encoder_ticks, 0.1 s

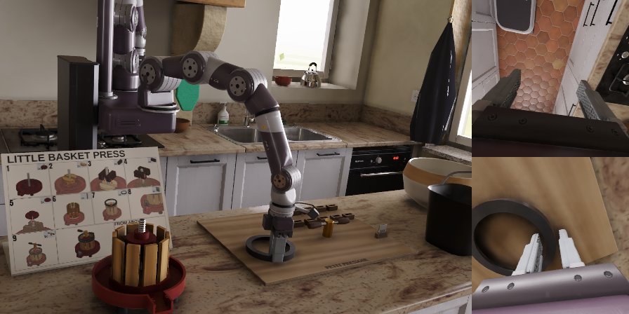R joints 64 76 11 66 0 27 136, 263 -610 30, 0 1 -100, -35 -94 -1, 31. L joints 60 -9 30 120 0 40 -60, 190 414 355, 0 0 -100, 0 100 0, 94. Torso joints 998. Base. Camera -498 -1582 623, 51 82 -26, 86 -50 10
2780,2916,2175,2796,2054,2355,3594,31,2733,1943,2384,3414,2048,2500,1363,94,998,0,0,2048

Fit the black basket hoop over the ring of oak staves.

2780,2918,2178,2796,2053,2349,3594,31,2733,1943,2384,3414,2048,2500,1363,94,998,0,0,2048
